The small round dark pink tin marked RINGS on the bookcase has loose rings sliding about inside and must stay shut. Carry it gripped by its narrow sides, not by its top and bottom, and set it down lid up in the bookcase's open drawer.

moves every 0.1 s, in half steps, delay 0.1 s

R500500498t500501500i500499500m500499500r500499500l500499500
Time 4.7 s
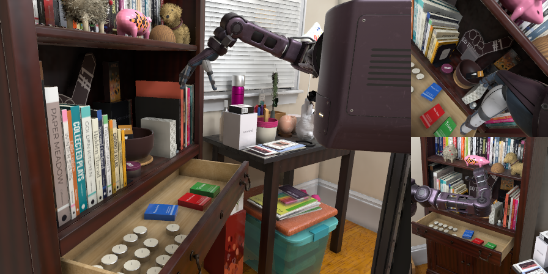C514 R492523488500600500401500516080t513490603i518589604m503590605r489590602l476588586e576500501

R502512496502498500500t500506502i500497501m500498500r500496500l500497501
R509532493504494500500t500526504i500486504m500491501l500498501
R513560485506490500500t500502501i500498501m500497500l500498502
R516586479508484501500t500495499
R508604471510480501500l500499500e523536494
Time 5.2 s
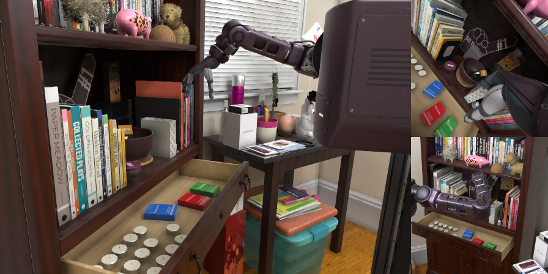C514 R494533486499600503401499510073t512498606i518583606m503585605r490586602l476585588e580504501

R497612462510476501500e504526496
R476608452512476501500l500502499e474494504
R458598445514474501500
R438582441514472503500
R422566438514472503500e350392491
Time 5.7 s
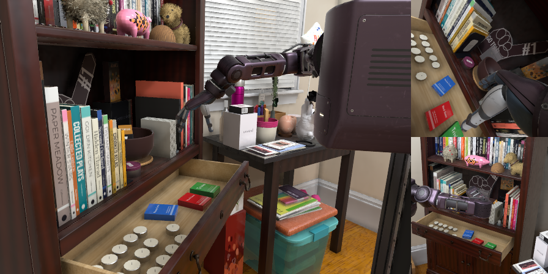C514 R487557476497599513401499490079t512493604i518585605m503586605r490586602l477585588e570499502

R409550435514472503500e326392469
R403536432514474501500e322412444
R403524436510478501500e350446438
R408514441508482503500e378472439
R421506452506484502500e412488449
